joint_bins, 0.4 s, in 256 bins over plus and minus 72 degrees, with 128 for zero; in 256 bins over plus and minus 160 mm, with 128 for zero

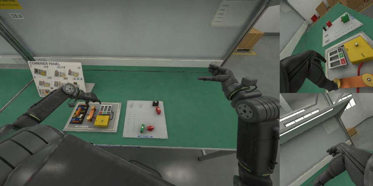R joints 22 24 -10 130 32 -60 85, 539 -107 1282, 42 87 -26, 91 -41 9, 81, tips 13 -10 103, 18 89 104, 3 90 105, -11 90 102, -24 88 86. L joints -23 58 16 90 92 -62 -66, 369 476 946, -2 4 -100, -69 72 4, 46, tips 13 1 104, 13 -78 105, 5 -37 62, -8 -34 56, -18 -33 50. Torso joints 883. Base. Camera 124 30 1548, 59 23 -77, 37 -93 0

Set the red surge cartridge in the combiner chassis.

128 128 128 128 128 128 128 255 128 128 128 128 128 128 128 128 128 128 128 128 128 128 128 141 129 105 159 82 133 195 127 128 126 128 128 128 128 128 128 128 128 128 127 128 128 128 128 128 128 128
